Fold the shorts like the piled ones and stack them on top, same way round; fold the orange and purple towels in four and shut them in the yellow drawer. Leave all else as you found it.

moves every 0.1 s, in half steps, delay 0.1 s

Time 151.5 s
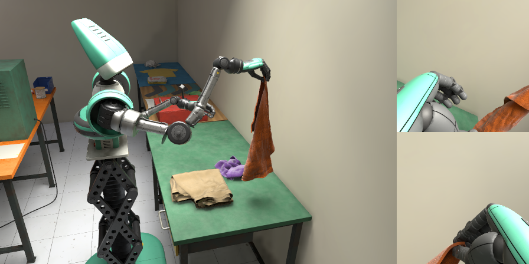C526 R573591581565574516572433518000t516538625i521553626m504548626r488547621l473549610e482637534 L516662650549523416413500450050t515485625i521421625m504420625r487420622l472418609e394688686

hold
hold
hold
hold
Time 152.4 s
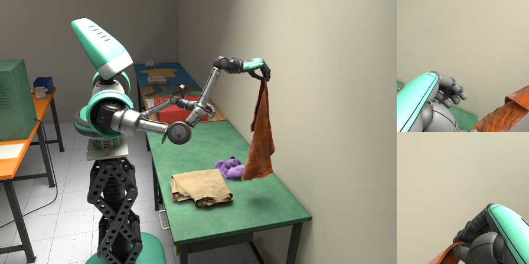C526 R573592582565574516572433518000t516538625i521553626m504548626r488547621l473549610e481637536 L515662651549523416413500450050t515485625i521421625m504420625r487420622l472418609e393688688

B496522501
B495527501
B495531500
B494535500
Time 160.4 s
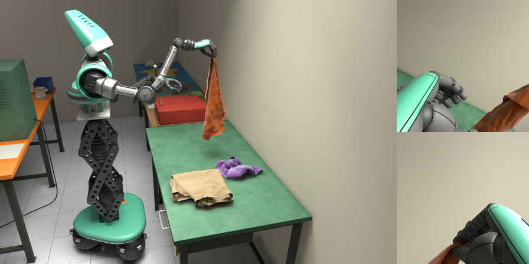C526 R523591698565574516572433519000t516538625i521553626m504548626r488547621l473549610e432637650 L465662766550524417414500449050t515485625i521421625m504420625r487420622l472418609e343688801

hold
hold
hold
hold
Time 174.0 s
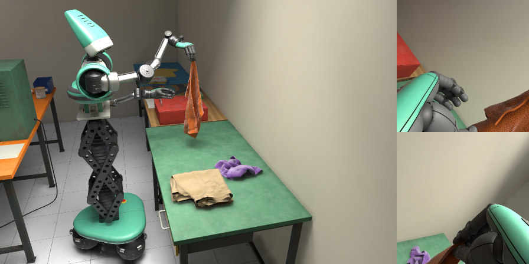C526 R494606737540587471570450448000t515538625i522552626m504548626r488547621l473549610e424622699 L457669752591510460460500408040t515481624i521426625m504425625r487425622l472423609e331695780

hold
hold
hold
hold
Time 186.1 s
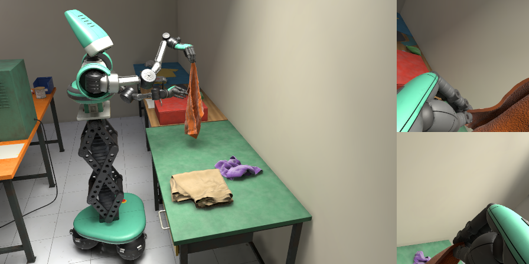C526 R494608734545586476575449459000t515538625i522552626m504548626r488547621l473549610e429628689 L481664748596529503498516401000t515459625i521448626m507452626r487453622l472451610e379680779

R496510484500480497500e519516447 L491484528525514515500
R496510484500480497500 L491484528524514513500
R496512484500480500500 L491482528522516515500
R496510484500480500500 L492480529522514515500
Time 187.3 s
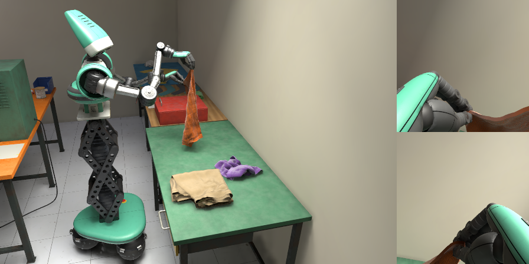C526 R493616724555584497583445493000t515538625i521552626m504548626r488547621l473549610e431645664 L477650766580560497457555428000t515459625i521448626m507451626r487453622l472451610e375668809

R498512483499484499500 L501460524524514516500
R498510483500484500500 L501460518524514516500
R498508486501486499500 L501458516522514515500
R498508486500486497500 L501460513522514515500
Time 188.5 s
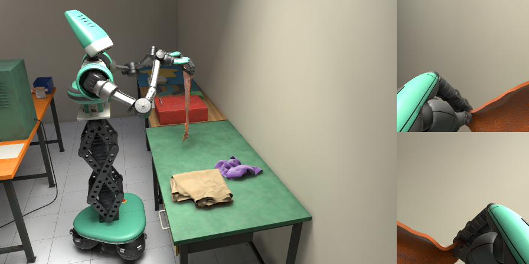C526 R492622716556582513580443518000t515538625i521552626m504548626r488547621l473549610e426656647 L477624775557581512422558478000t515458625i521448626m507451626r487453622l472451610e382644819

R500500497500496500500
R500500500 L500496500501502501500
hold
hold
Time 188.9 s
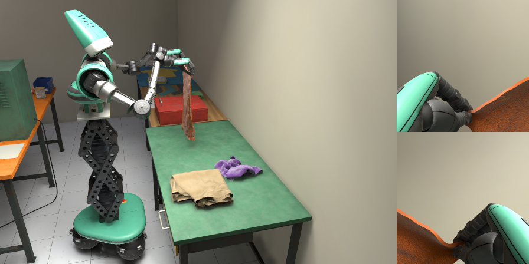C526 R492622716556582514580443519000t515538625i521552626m504548626r488547621l473549610e425656646 L477622775556582513420557481000t515458625i521448626m507451626r487453622l472451610e383642819

hold
hold
hold
hold
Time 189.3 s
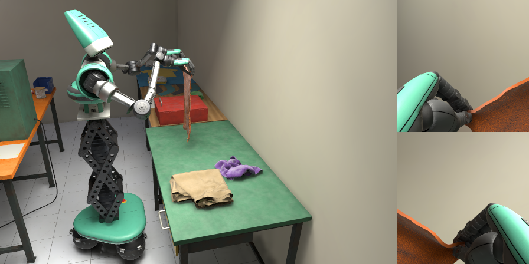C526 R492622716556582514580443519000t515538625i521552626m504548626r488547621l473549610e425656646 L477622775556582513420557481000t515458625i521448626m507451626r487453622l472451610e383642819

hold
hold
hold
hold
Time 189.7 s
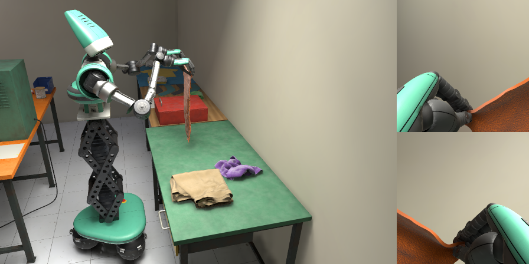C526 R492622716556582514580443519000t515538625i521552626m504548626r488547621l473549610e425656646 L477622775556582513420557481000t515458625i521448626m507451626r487453622l472451610e383642819

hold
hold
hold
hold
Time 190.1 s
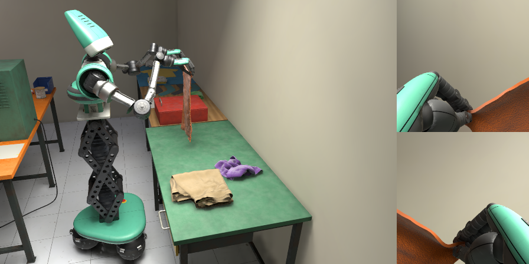C526 R492622716556582514580443519000t515538625i521552626m504548626r488547621l473549610e425656646 L477622775556582513420557481000t515458625i521448626m507451626r487453622l472451610e383642819

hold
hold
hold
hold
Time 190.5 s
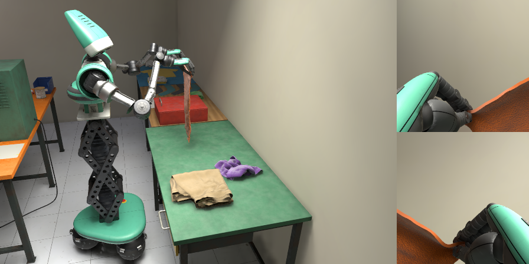C526 R492622716556582514580443519000t515538625i521552626m504548626r488547621l473549610e425656646 L477622775556582513420557481000t515458625i521448626m507451626r487453622l472451610e383642819

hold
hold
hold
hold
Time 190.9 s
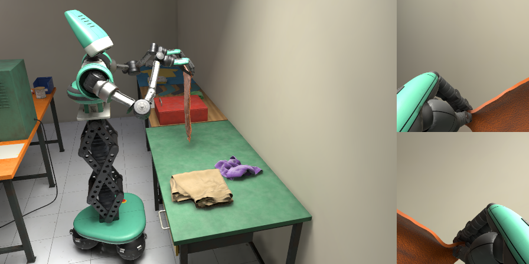C526 R492622716556582514580443519000t515538625i521552626m504548626r488547621l473549610e425656646 L477622775556582513420557481000t515458625i521448626m507451626r487453622l472451610e383642819

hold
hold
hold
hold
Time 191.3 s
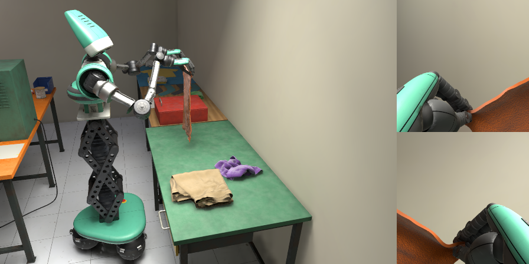C526 R492622716556582514580443519000t515538625i521552626m504548626r488547621l473549610e425656646 L477622775556582513420557481000t515458625i521448626m507451626r487453622l472451610e383642819

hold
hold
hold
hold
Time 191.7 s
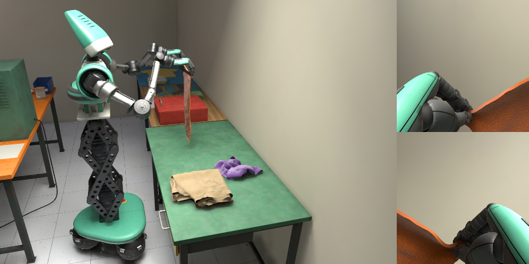C526 R492622716556582514580443519000t515538625i521552626m504548626r488547621l473549610e425656646 L477622775556582513420557481000t515458625i521448626m507451626r487453622l472451610e383642819

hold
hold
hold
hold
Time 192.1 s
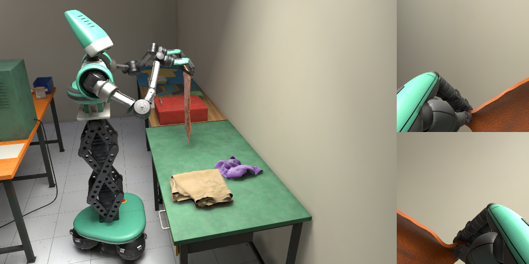C526 R492622716556582514580443519000t515538625i521552626m504548626r488547621l473549610e425656646 L477622775556582513420557481000t515458625i521448626m507451626r487453622l472451610e383642819

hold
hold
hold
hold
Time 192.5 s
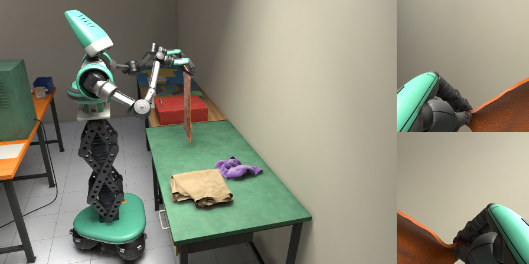C526 R492622716556582514580443519000t515538625i521552626m504548626r488547621l473549610e425656646 L477622775556582513420557481000t515458625i521448626m507451626r487453622l472451610e383642819

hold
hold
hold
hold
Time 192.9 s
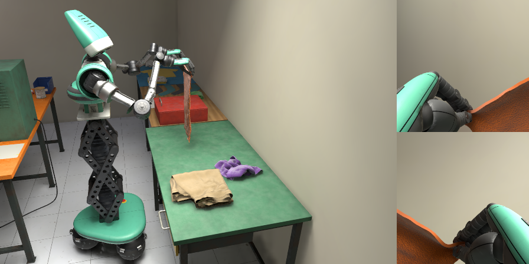C526 R492622716556582514580443519000t515538625i521552626m504548626r488547621l473549610e425656646 L477622775556582513420557481000t515458625i521448626m507451626r487453622l472451610e383642819

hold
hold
R486500497 L487500498
R475500494 L473500495
R464502490 L462502492
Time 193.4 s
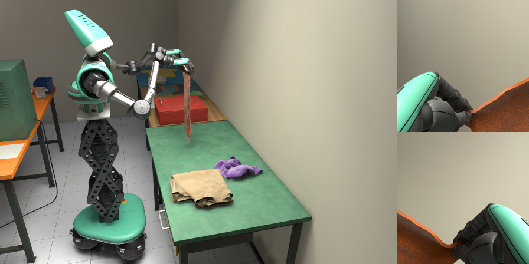C526 R489622715556582514580443519000t515538625i521552626m504548626r488547621l473549610e425657645 L475623774556582513420557481000t515458625i521448626m507451626r487453622l472451610e382643820

R455506487 L455506490
R454510489 L454510489
R456510489 L456510489e483502514
R459512489 L458512490
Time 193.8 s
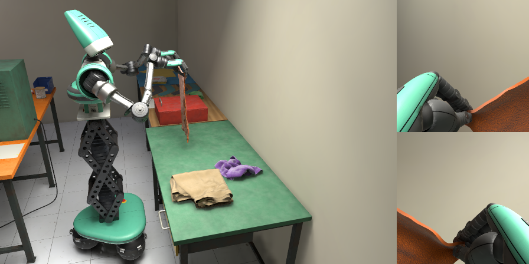C526 R480624713556582514579442519000t515538625i521552626m504548626r488547621l473549610e422660642 L465624772556582513421558481000t515458625i521448626m507451626r487453622l472451610e379644822

R458514490 L459516492
R458518490e488508481 L459516492
R461518490 L461516490
R462518492 L462518489
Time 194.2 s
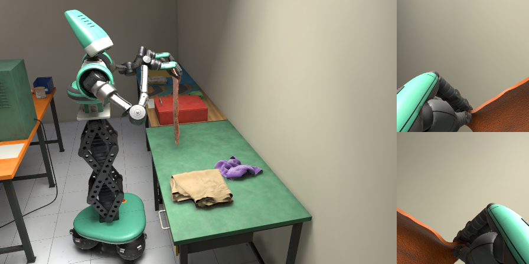C526 R471628711556582514579442519000t515538625i521552626m504548626r488547621l473549610e419662638 L457628770556582513421558481000t515458625i521448626m507451626r487453622l472451610e375646825

R464520490 L464520490
R465526492 L465526492
R468528492 L466528493
R473524495 L473524495
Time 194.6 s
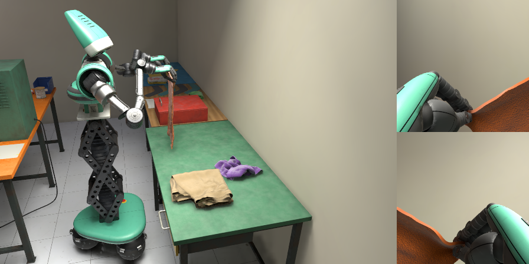C526 R464633709556582514579442519000t515538625i521552626m504548626r488547621l473549610e415665634 L449633768556582513420558481000t515458625i521448626m507451626r487453622l472451610e371649826

R483518497 L485518495
R500514500 L501516499
R517516503 L517514503
R531518507 L529518508e497500500
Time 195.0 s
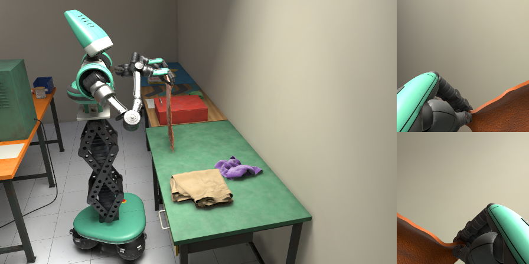C526 R463637709556582514580442519000t515538625i521552626m504548626r488547621l473549610e413667632 L449637768556582513420557481000t515458625i521448626m507451626r487453622l472451610e369650827

R536520510 L536522510e497500500
R538524508 L536524510
R535526508 L536524510
R534524507 L535524508
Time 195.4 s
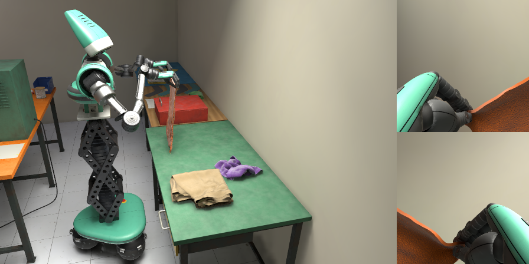C526 R471642711556582513580443519000t515538625i521552626m504548626r488547621l473549610e411668632 L457642770556582513420557481000t515458625i521448626m507451626r487453622l472451610e369651826

R534524507 L532524508501500499500
R532526508 L532526508
R532528508501500499500 L532528508
R532528508 L532528508500500497500
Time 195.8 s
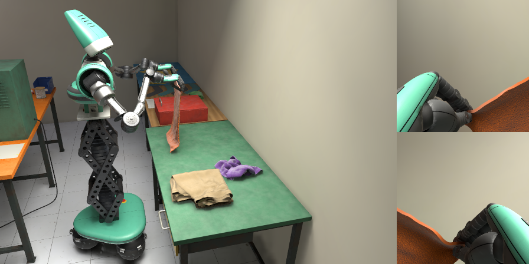C526 R478648713556582514580442519000t515538625i521552626m504548626r488547621l473549610e410670632 L464648772556582514420558481000t515458625i521448626m507451626r487453622l472451610e369653825

R532528508500500497500 L532528508
R532528508e499502499 L532528508500500497500
R531530507500500497500 L531530507
R531530507 L529530508
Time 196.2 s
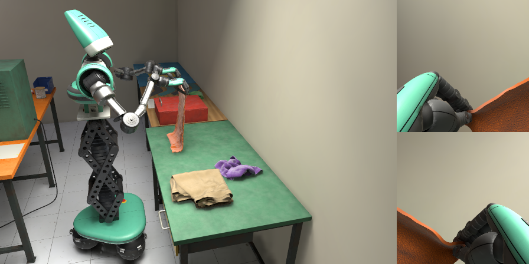C526 R485654714557581514579441519000t515538625i521552626m504548626r488547621l473549610e410671633 L471654774557581514421559481000t515458625i521448626m507451626r487453622l472451610e369656824

R531530507501500499500 L529530508500500497500e502504496
R531530507501500499500 L529530508
R529530508500500497500 L531530507502500496500
R529532508 L531532507
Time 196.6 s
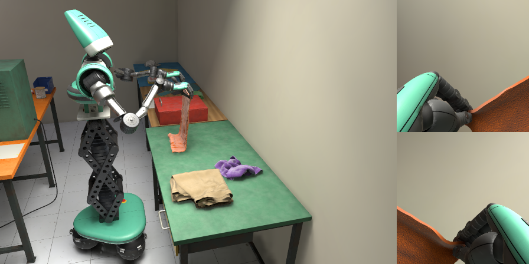C526 R492661716558580514578440519000t515538625i521552626m504548626r488547621l473549610e409672634 L478661775558580514422560481000t515458625i521448626m507451626r487453622l472451610e370657822

R531532507501500499500 L529530508
R531530507 L529530508
R531530507500500497500 L531530507500502497500
R531528507 L531528507
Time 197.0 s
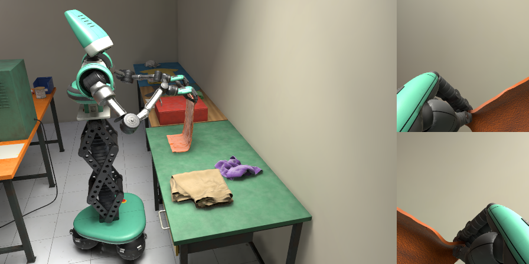C526 R499668718559580514577439519000t515538625i521552626m504548626r488547621l473549610e409673637 L485668777559579514423561482000t515458625i521448626m507451626r487453622l472451610e371660819

R531530507502500496500 L531528509501500499500
R531528507 L531530507501500499500
R531530507 L531530507502500496500
R531528507500500497500e507500513 L531528507
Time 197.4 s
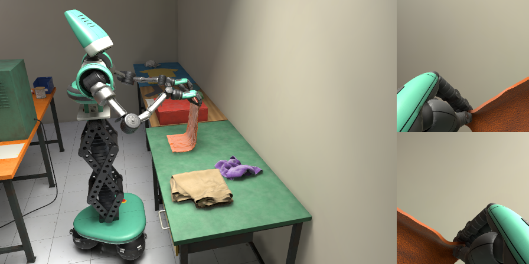C526 R506674719560578515576438518000t515538625i521552626m504548626r488547621l473549610e410674640 L492674778561578515424562482000t515458625i521448626m507451626r487453622l472451610e374662816

R531530507e507500513 L531528509500500497500e513504488
R531528507502500496500e505502517 L531528509500500497500e515502486
R531528507 L531528509500500497500
R531528507 L531528507
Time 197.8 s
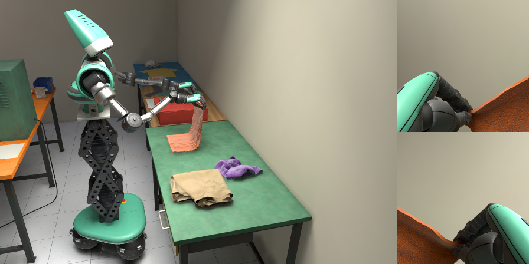C526 R513681721562577515575436518000t515538625i521552626m504548626r488547621l473549610e411675644 L499681780562577515425563482000t515458625i521448626m507451626r487453622l472451610e376663813

R531528507500500497500 L531530507500500497500
R531530507 L531528507502500496500
R532530508501502499500 L531528509
R532528508503502497500 L531528509
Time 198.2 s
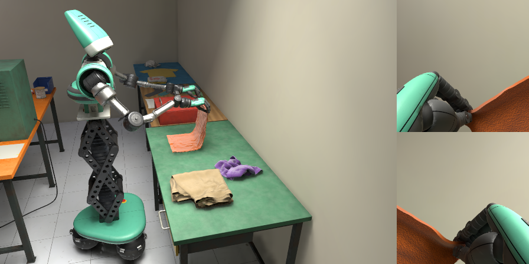C526 R520687723563576515574436518000t515538625i521552626m504548626r488547621l473549610e412675649 L506687782563576515426565482000t515458625i521448626m507451626r487453622l472451610e380665808

R531528507502500496500 L532528508500500497500
R531528507 L531528507502500496500
R530526505500500497500 L528528507
R524520505 L522522506
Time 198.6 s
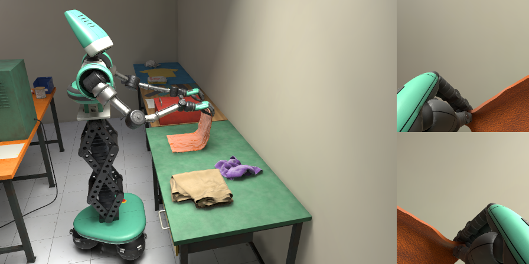C526 R527693724564575516573434518000t515538625i521552626m504548626r488547621l473549610e414675656 L513694784564575516427566483000t515458625i521448626m507451626r487453622l472451610e384665802

R515516505 L517516503500500497500
R507506502
hold
R500498497
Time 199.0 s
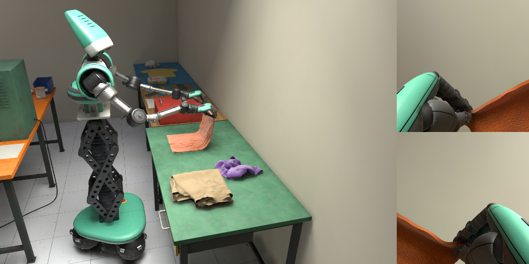C526 R529696725565575516573434518000t515538625i521552626m504548626r488547621l473549610e414674659 L515696784565574516428567483000t515458625i521448626m507451626r487453622l472451610e385666799

hold
hold
hold
hold
